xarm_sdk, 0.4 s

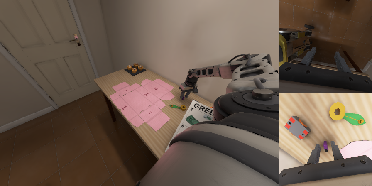R 286 -660 37, 0 0 -100, 44 90 0, 34. L 330 200 344, 0 0 -100, 100 0 0, 60. Base. Head -40 42. Camera 104 -53 550, 57 -47 -67, -64 -77 0
right.set_servo_cartesian([286.1, -659.8, 36.6, 179.9, 0.2, 153.6])
right.set_gripper_position(261)
left.set_servo_cartesian([330.4, 200.3, 343.8, -180.0, 0.0, 90.0])
left.set_gripper_position(461)
base.move(0.0, 0.0, 0.0)
head.move(-39.6, 42.1)

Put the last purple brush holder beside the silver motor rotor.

right.set_gripper_position(0)
base.move(-0.2, 0.0, 0.0)
head.move(-39.5, 42.1)
